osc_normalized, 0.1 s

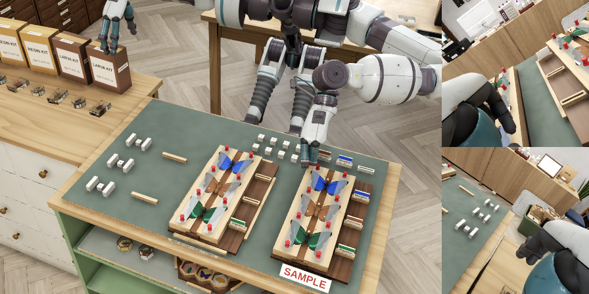R 540 -428 233, 0 0 -100, 100 0 0, 119, tips 21 -14 152, 30 130 154, 6 130 155. L 713 262 73, 14 2 -99, -98 -12 -14, 5, tips 24 -40 133, 27 -77 135, 8 -54 93. Base. Camera 1681 393 988, -69 -28 -67, -38 93 0

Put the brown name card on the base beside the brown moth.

[0.000, 0.000, 0.000, 0.000, 0.000, 0.000, -1.00, 0.000, 0.000, 0.000, 0.000, 0.000, 0.000, 0.000, 0.000, 0.000, -0.124, 0.053, -0.015, -0.011, 0.009, 0.001, 0.92, 0.000, 0.000, 0.000, 0.000, 0.000, 0.000, 0.000, 0.000, 0.000, 0.000, 0.000, 0.000]
